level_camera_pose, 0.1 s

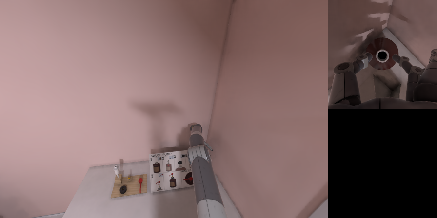R 339 778 855, 23 93 28, 76 0 -65, 56, tips 0 -41 176, 30 125 157, 0 39 178, -30 125 157. Base. Camera 980, 0 39 92, 100 0 0
R585694464523593528576500435056t500500500i500500500m500500500r500500500 B500500500

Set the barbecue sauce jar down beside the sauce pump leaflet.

R585698464524593528576500435056t500501500
